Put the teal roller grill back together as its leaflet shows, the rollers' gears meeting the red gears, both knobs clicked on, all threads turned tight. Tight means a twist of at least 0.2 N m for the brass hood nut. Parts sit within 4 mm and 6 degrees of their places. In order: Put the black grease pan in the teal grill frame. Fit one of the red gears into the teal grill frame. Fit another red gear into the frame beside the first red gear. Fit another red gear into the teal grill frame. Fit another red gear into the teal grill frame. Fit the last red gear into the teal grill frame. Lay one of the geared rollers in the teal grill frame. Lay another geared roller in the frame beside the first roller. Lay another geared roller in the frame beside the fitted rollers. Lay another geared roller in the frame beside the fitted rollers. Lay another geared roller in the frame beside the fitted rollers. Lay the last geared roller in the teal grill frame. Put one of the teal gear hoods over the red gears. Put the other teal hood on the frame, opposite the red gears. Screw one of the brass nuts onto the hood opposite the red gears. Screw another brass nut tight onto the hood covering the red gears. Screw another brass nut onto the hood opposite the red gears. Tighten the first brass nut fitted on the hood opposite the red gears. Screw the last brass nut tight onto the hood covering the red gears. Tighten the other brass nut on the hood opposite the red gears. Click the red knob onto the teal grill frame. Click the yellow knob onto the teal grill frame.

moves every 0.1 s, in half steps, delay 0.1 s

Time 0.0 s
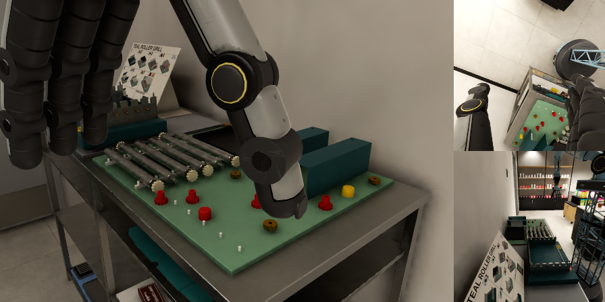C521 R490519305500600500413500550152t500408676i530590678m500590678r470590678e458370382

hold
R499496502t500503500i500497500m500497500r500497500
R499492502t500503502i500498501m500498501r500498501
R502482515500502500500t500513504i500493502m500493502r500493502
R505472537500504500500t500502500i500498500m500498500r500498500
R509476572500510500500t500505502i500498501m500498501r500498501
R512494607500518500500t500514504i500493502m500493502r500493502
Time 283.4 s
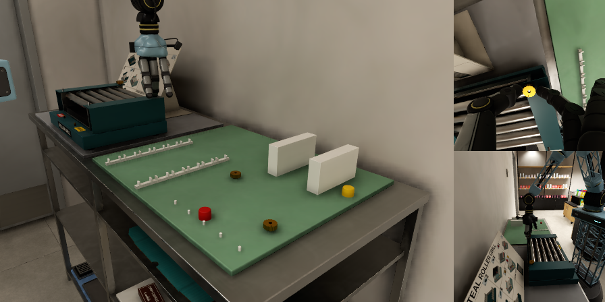C521 R440554542499600504534504406025t500475676i530623659m500523678r470625657e384395494

Rt500499500m500496501
Rt500499499m500495500
Rt500502499m500499500
Rt500514496i500500499m500485494r500498502
Rt500523492i500497503m500470486r500494505
Rt500529487i500493505m500459478r500492507
R500502497500502500500i500492506r500492507
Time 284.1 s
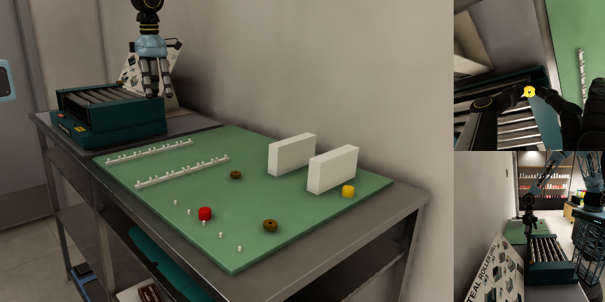C521 R440554542499600504534504406018t500478675i530618663m500520677r470620661e385395493

R498502499500510500500i500492506r500492506
R498502499500522500500i500492505r500492506e497500500
R497502497500550500500i500492505r500493505
R496500499500572500500i500493504r500493505
R493502499500562500500i500492505r500495503
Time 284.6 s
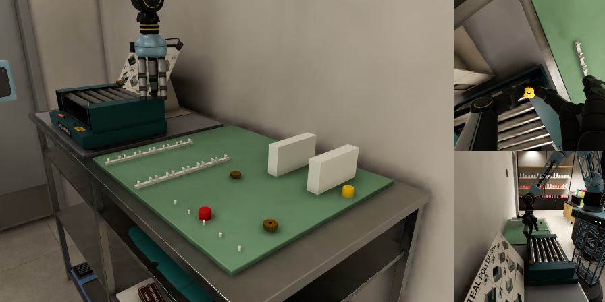C521 R441554542500600504503504400016t500479675i530606671m500519677r470609669e381396495

R492502501500538500500
R494502500499518502500
Rt500525489r500497501
Rr500496502
R494504500500502500500r500495502
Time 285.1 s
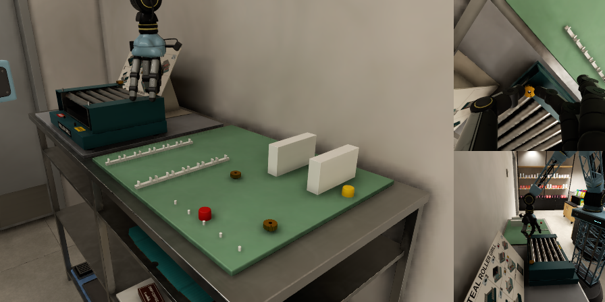C521 R440554542501600504486504401016t500480674i530600675m500519677r470603673e379396497

Rr500495503
hold
Rt500519492m500469485r500497502
R497502500t500507498m500489496r500500499
Rt500499500m500500501r500502498
Rm500501500r500503498
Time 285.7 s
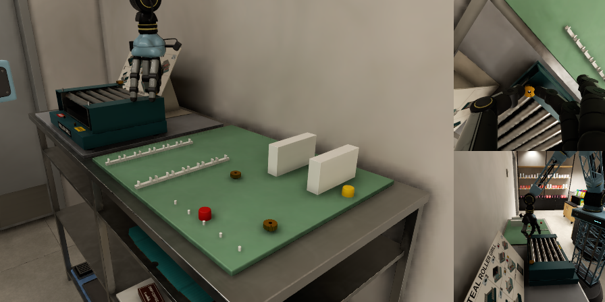C521 R440554542501600504485505401017t500479675i530600675m500520677r470598675e379396496

R497502500500498500500t500499500
R497500500500490500500m500500499
R499500502500478500500t500498500m500502500
R500500500500458500500t500492500i500508495m500507500r500508496
R503500500500444500500t500490500i500514491m500508500r500515491
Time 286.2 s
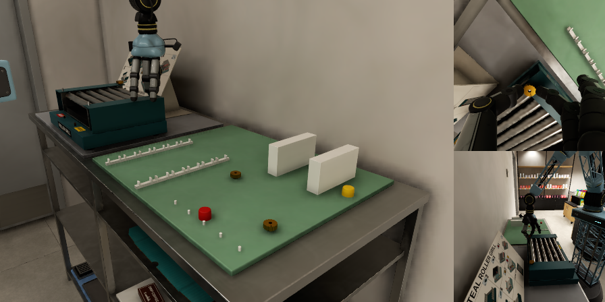C521 R440554542500600504496504400023t500476675i530600675m500523678r470601673e381396495

R503502500500454500500t500493501i500519487m500508500r500516489
R501502501500476500500t500497501m500506500r500513490
Ri500511491m500505501r500510492
Ri500507494r500507494
hold
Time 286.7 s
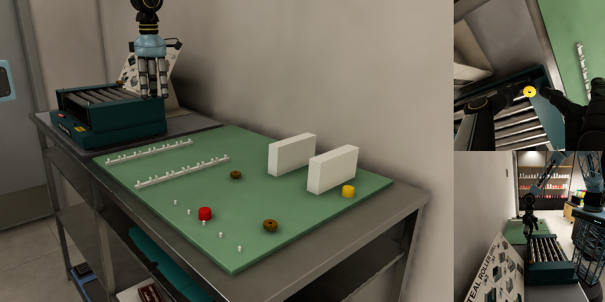C521 R440554542499600504523504403038t500469676i530622659m500530677r470622659e384395494

Rr500502498
Rt500502500i500502499m500502501
Rt500505500m500497501
Rt500505500
Rt500505500m500496501
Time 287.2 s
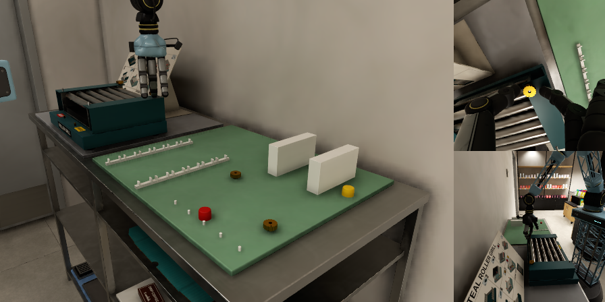C521 R440554542499600504523504403034t500472676i530624658m500529678r470624657e383395494

R500504500t500505500m500495500
Rt500505500m500495500
Rt500505500m500495500
Rt500500499m500495500
Rt500499500m500495500
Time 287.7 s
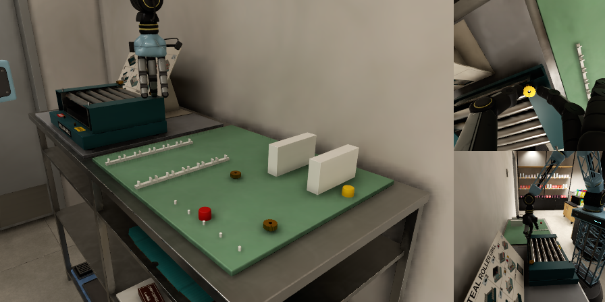C521 R440554542499600504523504403023t500476676i530623658m500523678r470624657e383395494

Rm500495500
Rt500501500m500499500
Rt500512496i500499500m500486495r500497503
Rt500522491i500496503m500471486r500494505
Rt500529487i500493506m500460479r500493506
Rt500527487i500493505m500461479r500492506
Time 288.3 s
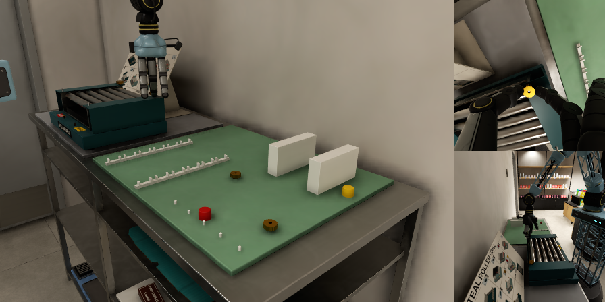C521 R440554542499600504523504403019t500478675i530617663m500520677r470620661e384395494

R497500500500508500500i500495504r500492506
R496500499499522502500t500526488i500495503r500492506
R493502499499550502500i500494504r500492505
R491502498500572500500t500523490r500492505
R489504498500562500500i500494504m500462479r500492505
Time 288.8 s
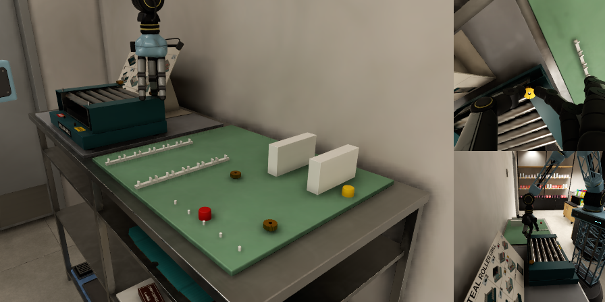C521 R442554542500600504499504400014t500482673i530608670m500519677r470609669e380396496

R487504499499538502500t500522490r500492505
R483508504499518502500m500465481r500492504
hold
Ri500500499
Ri500501499r500496501
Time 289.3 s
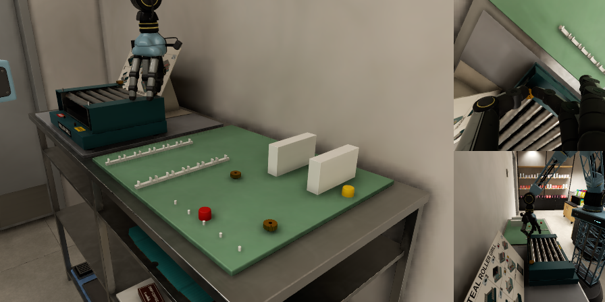C521 R442553541502600505475505403003t500487671i530603673m500514675r470598675e377396497

Rt500516493m500468483r500498501
R485508508t500508496i500506496m500478489r500506497
R485504508t500493502i500514490m500498499r500517491
Rt500483504i500515489m500513503r500522487
R485504508t500481505i500515488m500516504
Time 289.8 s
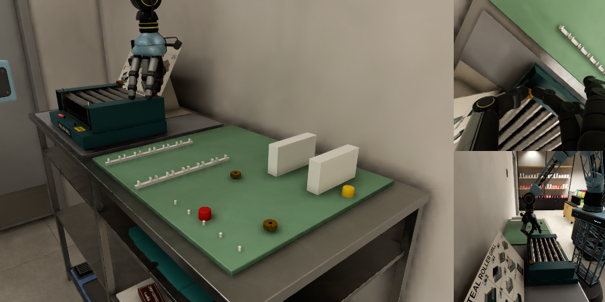C521 R441553542502600504475504403008t500484672i530615665m500516675r470610668e376396497

Rt500480505i500510492m500518504r500515489
Rt500490502
R503498497t500497500m500502500
R503498497
Rt500502500m500497500
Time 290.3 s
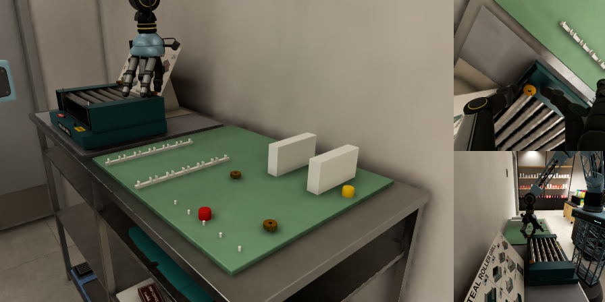C521 R440554542501600504475504403040t500468676i530625657m500531678r470624658e376396498

R500502500t500501500
R497504500
R497506500
R497506500
hold
R499506502
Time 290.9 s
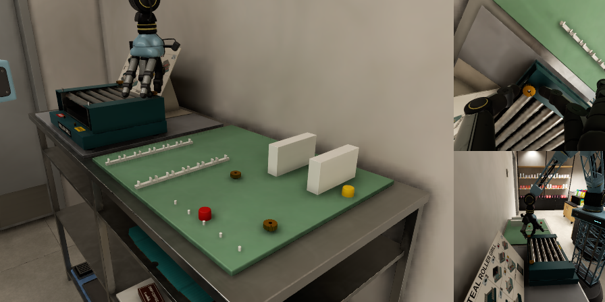C521 R440554542501600504475504403037t500468676i530625657m500529678r470624657e376397498

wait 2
Rt500504500m500497500
Rt500506500m500495500
hold
Rt500506500
Rt500506500m500496501
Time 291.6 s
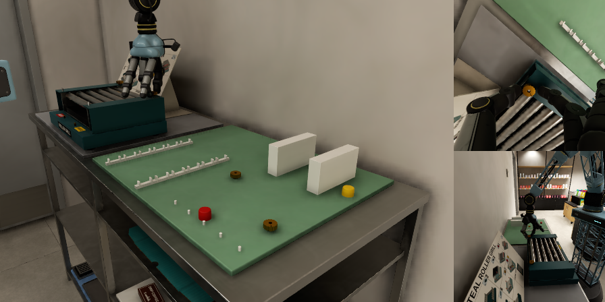C521 R440554542501600504475504403028t500473676i530625657m500525677r470624657e376397498

Rt500505500
Rt500501500m500496501
Rm500495500
Rt500500499m500495500
Rm500495500
Rt500512496i500497503m500486495r500497502
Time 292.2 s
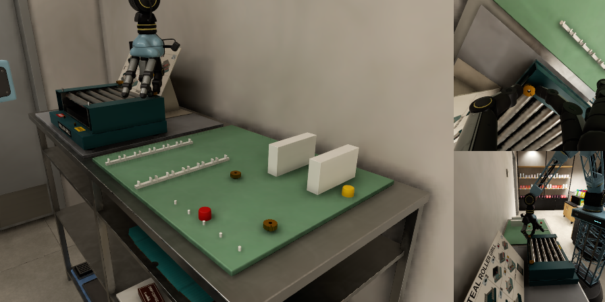C521 R440554542501600504475504403022t500475676i530625657m500521678r470624657e376397498

Rt500522491i500493506m500472487r500494505
Rt500530486i500493506m500461478r500493506
Rt500528487i500492506r500492506
R500502500500504500500i500492506r500492506
R500502500500514500500i500492506r500492506
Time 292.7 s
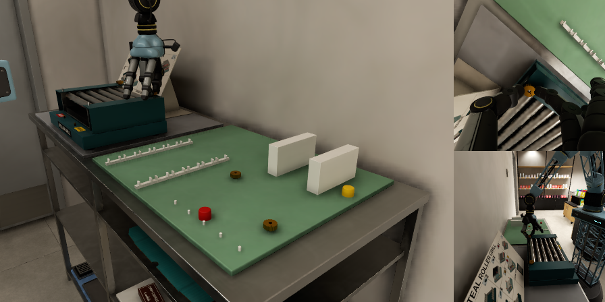C521 R440554542501600504474504403017t500478675i530615665m500519677r470614665e376397498

R500502500500536500500i500492505r500492505
R498502499502564501500i500492505r500492505
R498504499500570500500i500492505r500492505
R497504500500552500500i500492505r500492505
R495504503500528500500i500492504r500492504
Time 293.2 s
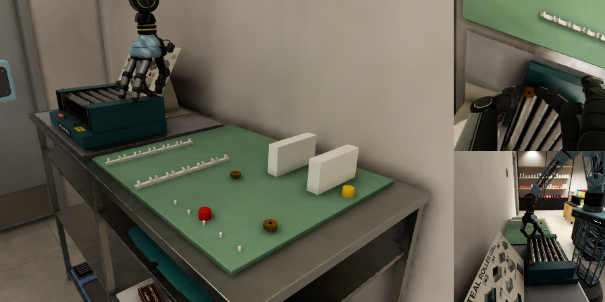C521 R441554541503600503436504423016t500479675i530603673m500519677r470603673e371399502

hold
hold
Rt500520492i500498501m500470486r500498501
Rt500507498i500501500m500489497r500501500
Rt500499500m500500501
R493506505m500501500
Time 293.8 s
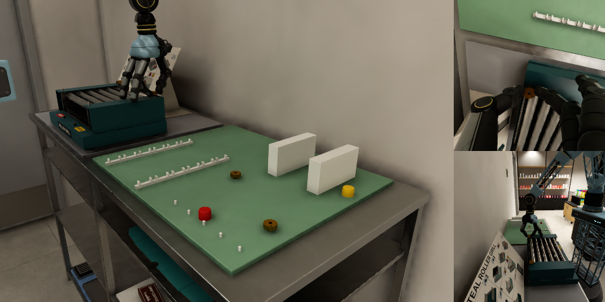C521 R440554541503600503433505426018t500478675i530598675m500520677r470598675e370399503

R493506505
Rt500500499m500501500
Rt500500499m500501500
Rt500496499i500503498m500505500r500503498
Rt500490500i500514491m500511501r500514491
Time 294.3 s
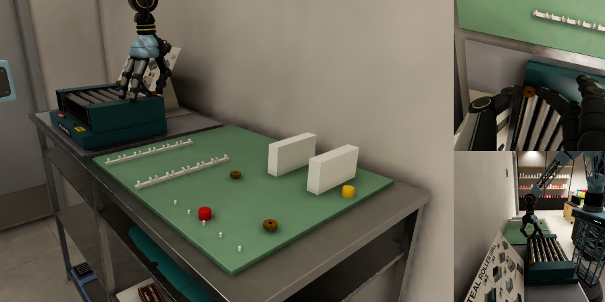C521 R440555542503600503433504426023t500475675i530599675m500522676r470599675e369400503

Rt500485501i500520487m500517502r500516490
Rt500486501i500516489m500521502r500516489
Rt500492501i500513490m500521502r500513490
Ri500508494m500518502r500510492
Ri500506495m500515502
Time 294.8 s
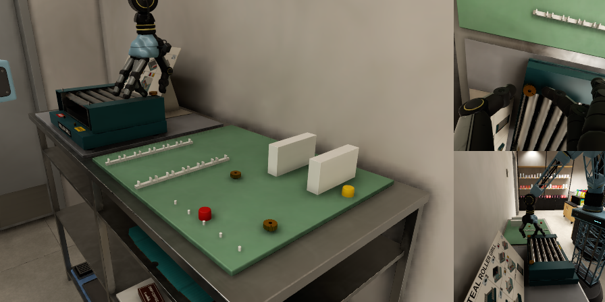C521 R440554542503600503433504426053t500461676i530622659m500538676r470621660e369399503

Rr500504497
R500500497i500501499m500511503
R500494497m500509503
R501480496
R506466490500498500500m500501501
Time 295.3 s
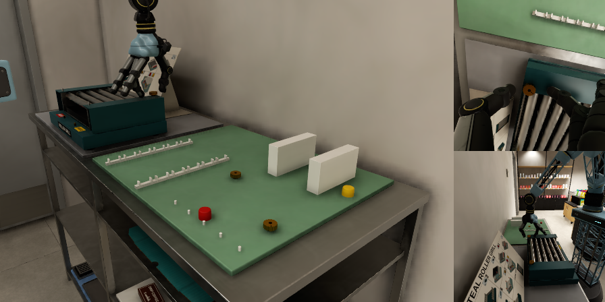C521 R440553542503600503433504426064t500461676i530625657m500548679r470625657e369399502

R522460469500490500500m500492499
R538470445500480500500m500489499
R557492420498468499500
R569510406497458500500
R569522404497452500500
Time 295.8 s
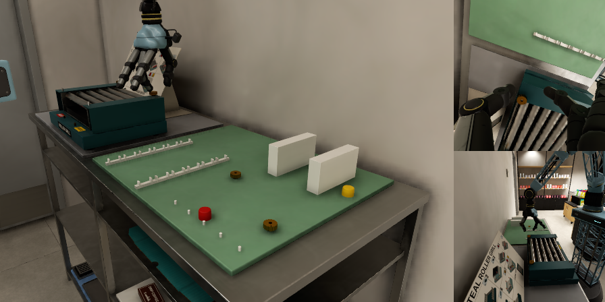C521 R450548527502600503450504413054t500461676i530625657m500538679r470625657e378393493

R568522405498448499500
R564522410498446499500e584496454
R561520413497446500500
R561522415497446500500
R558522416499444499500
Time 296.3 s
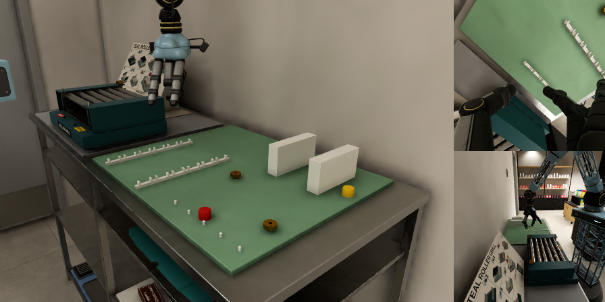C521 R467554504501600502496502400053t500461676i530625657m500538679r470625657e399393482

R558520416498444499500
R558520416498444499500
R560520417497444500500
R558520416497444500500
R560520414497444500500
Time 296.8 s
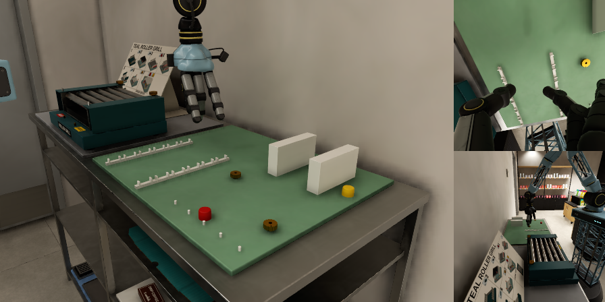C521 R482559482501600501546500411053t500461676i530625657m500538679r470625657e417395468

R562522411500444500500
R565524408500446500500
R569524404500448500500
R566526407498452499500
R561534413498460499500
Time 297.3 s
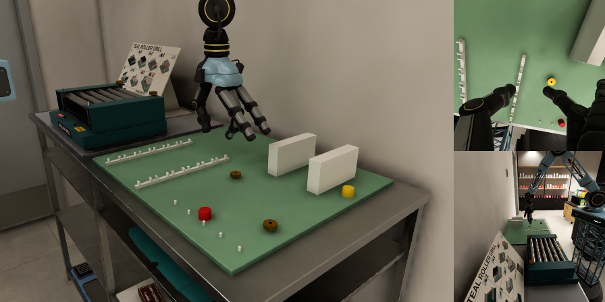C521 R499565458500600500582500442053t500461676i530625657m500538679r470625657e434401451

R548542430500470500500
R530546457500480500500
R514538481500490500500
R502522494498496499500
R500508500
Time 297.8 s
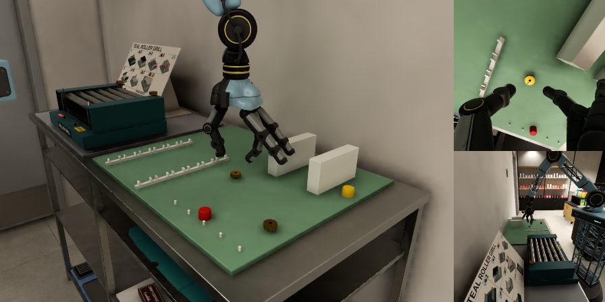C521 R507575448499600500590500457053t500461676i530625657m500538679r470625657e444408444

hold
R500500500
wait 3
R500502500t500503500m500496500
R500508500t500507500m500492500
R500524503t500510500m500490500e514514493
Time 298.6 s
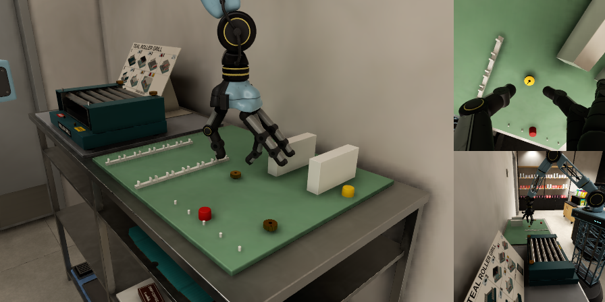C521 R507575448500600500590500457051t500462676i530625657m500536679r470625657e444409444

R500538503t500512500m500489500e524526494
R502548501t500512500m500488500e528532501
R502548501t500512500m500488500
R500536503t500503499m500495498
R499518502t500506498i500496504m500491497r500496503
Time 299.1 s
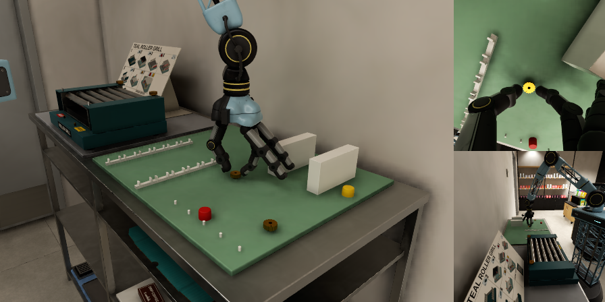C521 R507586448500600500590500457020t500477676i530625657m500521679r470625657e450416444

R500508500t500508497i500493506m500486495r500493506
Rt500510497i500493506m500484495r500493506
Ri500492506m500485495r500492506
Ri500492506m500486495r500492506
Ri500492506r500492506
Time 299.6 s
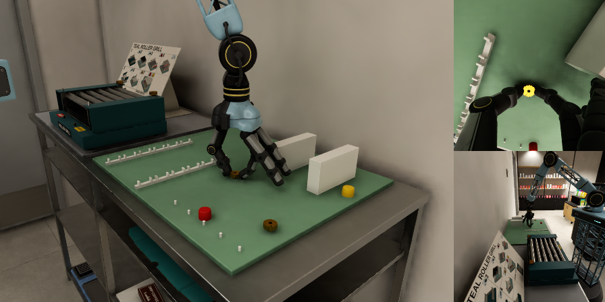C521 R507586448500600500590500457019t500477675i530616664m500519678r470615664e451416444

Ri500492505r500492505
Ri500492505r500492505
R500502500i500493504r500492505
R499494502i500492504r500492504
R497466503
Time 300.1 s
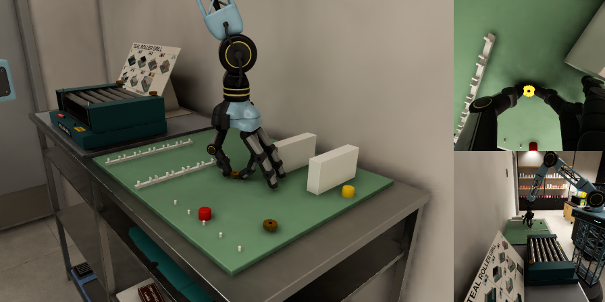C521 R507586448500600500590500457019t500477675i530604672m500519678r470604672e450416444

R493430505i500494503r500496502
R482398511500498500500i500494503r500495502
R467384522500492500500
R447388539500476500500
R428402554500458500500
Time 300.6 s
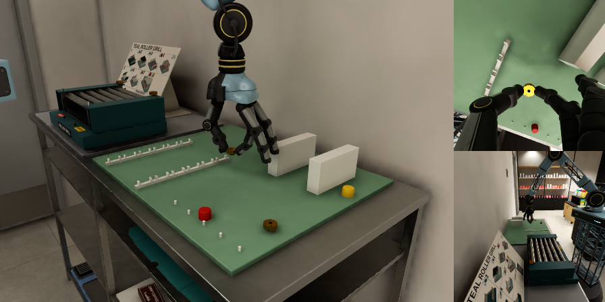C521 R502565452501600500592499461018t500477675i530596676m500519678r470595676e434398444

R412424564499440502500
R405444568499424502500
R406460567499416502500
R411472565500414503500
R416480562500414503500
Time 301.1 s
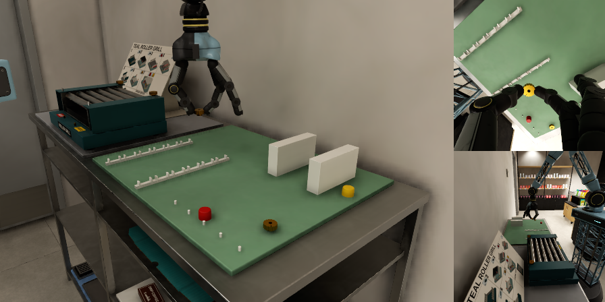C521 R480549468501600500598499520018t500477675i530595676m500519678r470595676e415385443

R419484559500414503500
R423488554499414502500
R425490554499414502500
R428492554500414503500e485492487
R431494551500414503500
